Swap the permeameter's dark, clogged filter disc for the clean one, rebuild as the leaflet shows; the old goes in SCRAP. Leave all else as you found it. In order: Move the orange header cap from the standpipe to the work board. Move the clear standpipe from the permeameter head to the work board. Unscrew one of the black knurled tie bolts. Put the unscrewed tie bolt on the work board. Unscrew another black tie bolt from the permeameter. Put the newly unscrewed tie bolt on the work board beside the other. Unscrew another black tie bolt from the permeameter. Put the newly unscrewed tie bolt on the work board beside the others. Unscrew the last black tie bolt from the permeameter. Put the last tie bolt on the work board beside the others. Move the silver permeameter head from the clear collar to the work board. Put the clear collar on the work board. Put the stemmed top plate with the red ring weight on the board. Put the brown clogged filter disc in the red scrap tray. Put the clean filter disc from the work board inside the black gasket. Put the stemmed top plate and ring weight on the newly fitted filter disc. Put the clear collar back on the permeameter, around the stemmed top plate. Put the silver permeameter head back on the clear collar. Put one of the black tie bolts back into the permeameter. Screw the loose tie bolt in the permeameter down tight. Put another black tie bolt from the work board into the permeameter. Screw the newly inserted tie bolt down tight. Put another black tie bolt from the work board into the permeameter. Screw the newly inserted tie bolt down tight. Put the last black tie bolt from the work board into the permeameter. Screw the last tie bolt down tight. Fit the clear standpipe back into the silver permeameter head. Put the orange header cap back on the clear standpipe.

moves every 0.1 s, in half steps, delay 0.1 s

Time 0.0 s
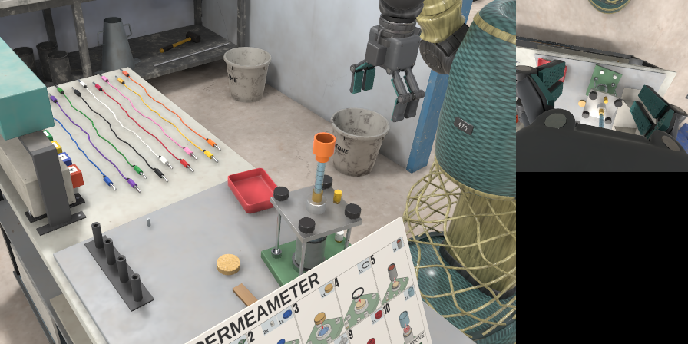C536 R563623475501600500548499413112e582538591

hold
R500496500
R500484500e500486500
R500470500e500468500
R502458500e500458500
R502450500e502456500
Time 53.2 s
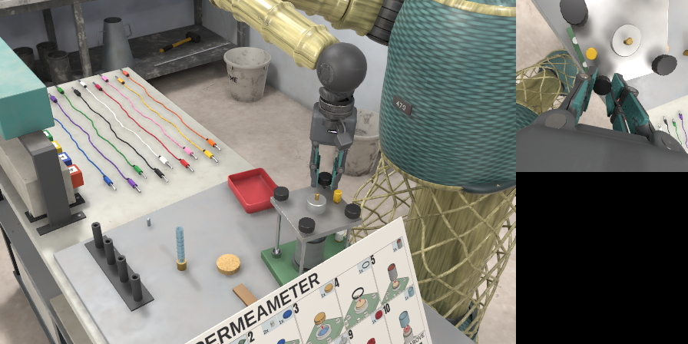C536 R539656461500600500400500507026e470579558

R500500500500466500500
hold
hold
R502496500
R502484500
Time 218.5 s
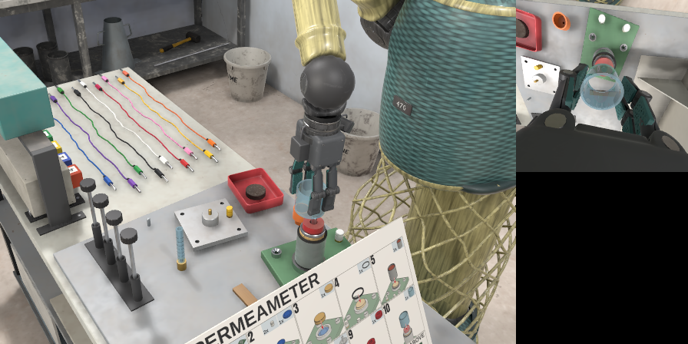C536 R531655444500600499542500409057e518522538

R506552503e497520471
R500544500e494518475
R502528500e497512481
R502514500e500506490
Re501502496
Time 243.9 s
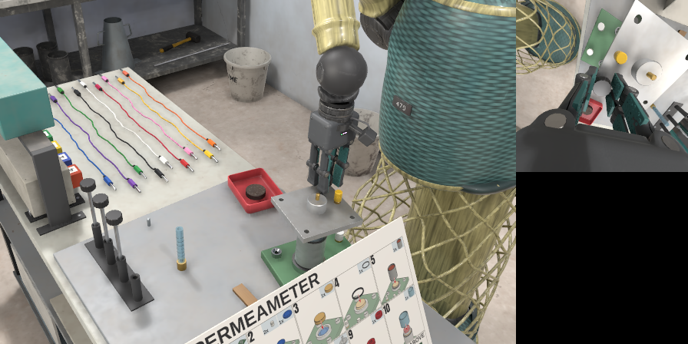C536 R539657461500600500419500441026e527513545

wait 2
R502500498500450500510e459522513
R502500498500400500500e418546526
R502502500500382500500e408558529
R502502500500382500500
R502500498500382500500e417564524
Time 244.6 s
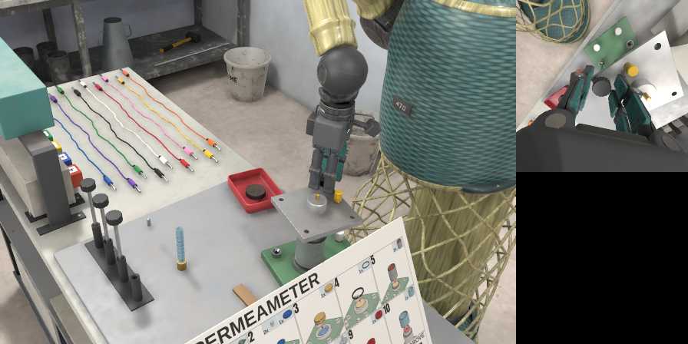C536 R539657461500600500467500406037e513521549

R500500498502382500500e419568521
R498502500502386500500
R500502500502388500500e441562514
R504500501502390500500
R500500500500392498500e451558512
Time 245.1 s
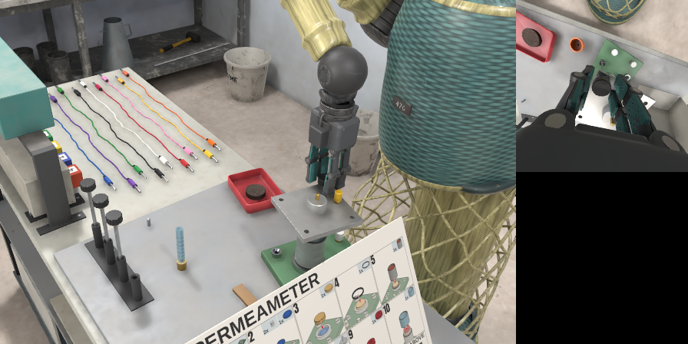C536 R539658461500600500569500428037e494538554

R500500500500394498500e456558511
R500500500500394500500e462554506
R502500500502394502500e467550502
R502500498502394502500
R500502498500394500500e473548503
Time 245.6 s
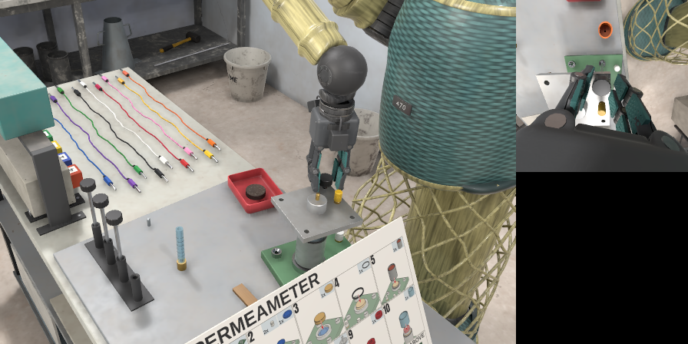C536 R539657461500600500598500521037e482553557

R500500500500392500500e473550505
R500502502502394500500e477546502
R500500500502396500500e480542501
R502500498500396500500
R502500500500398500500e484538501
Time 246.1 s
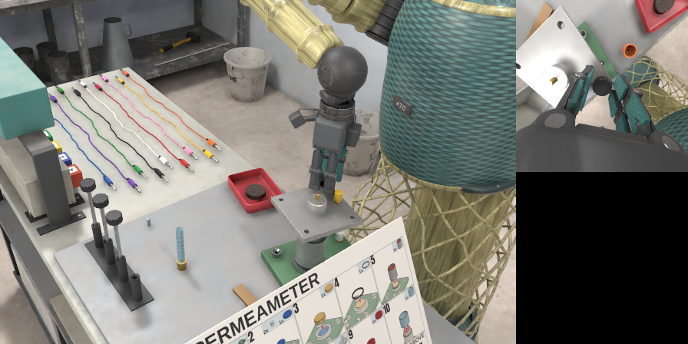C536 R539657461500600500533500594036e476566558

R502500500502398500500
R500500498502398500500e487538496
R500500498500398500500
R500502500500398500500e488536500
R500500502500398500500e488536500
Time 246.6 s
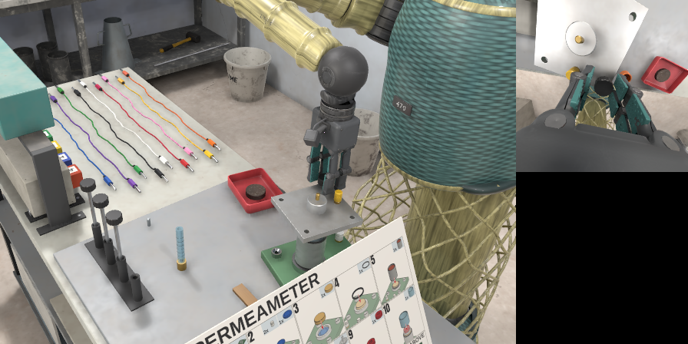C536 R540657461500600500441500580037e472575558

R500500500502398500500e488534500
R500500498502398500500e490530498
R502502500500400500484e492530499
R500500500500452500500
R500500500500536500500e504490499
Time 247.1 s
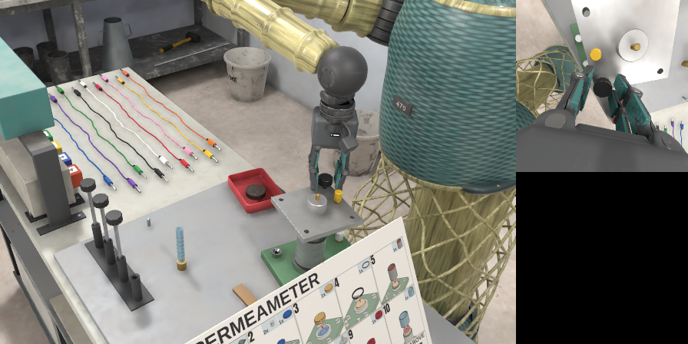C536 R540658461500600500400500497030e469584558

R504500501500588500500e508476499
R504500501500602500500e508470501
R504500501498604500500e510468500
R504500501498604500500e512466500
R504500499500604500500e513466498
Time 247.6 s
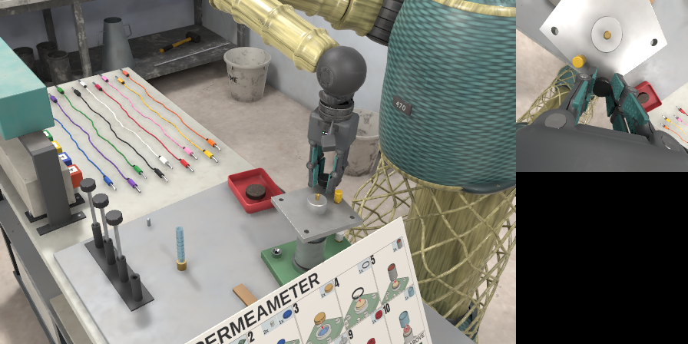C536 R539658461500600500420500560026e471579558

R504500499500604500500
R504500499498604500500e514464500
R504500499498604500500
R504500499498604498500e514466500
R504500499498604500500e514466498
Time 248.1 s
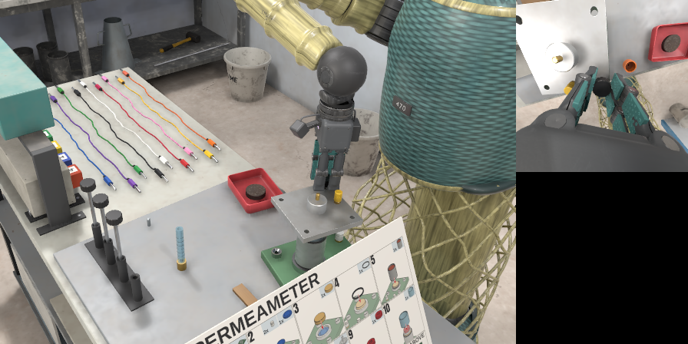C536 R539658461500600500504500600026e475569558

R505500497498604500500
R505500497498604500500e521458498
R505500497498606500500
R505500497498608500500e525456496
R505500497498608500500
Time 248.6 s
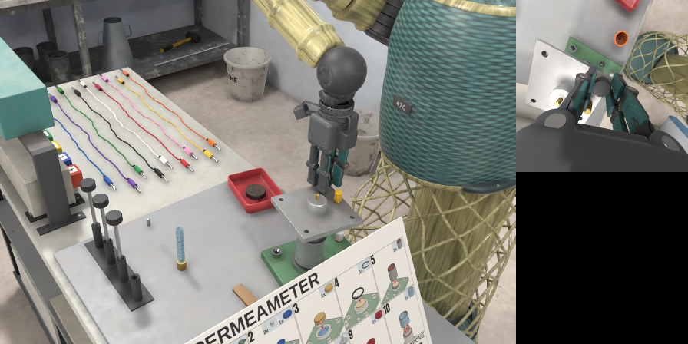C536 R539658462500600500585500552026e480558557

R503500496498608500500e531452495
R503500496498608500500e534452494
R503500496498608500500e538448492
R503500496498610502500e544444491
R503500496498612502500
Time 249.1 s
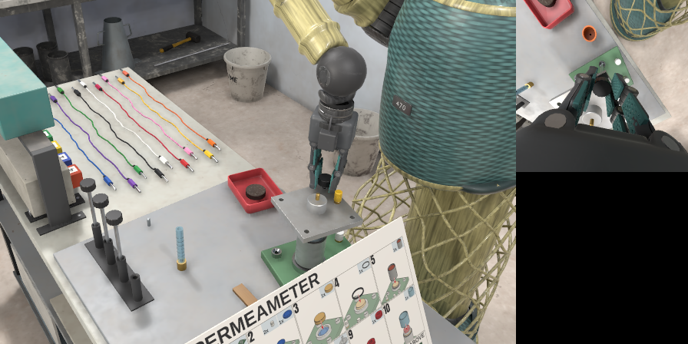C536 R539658462501600501589500455026e489545555

R502500498498614500500e555440487
R502500498498614502500e557440486
R502500498498614502500
R502500498498616500500e575436478
R502500498500616500500e579438477
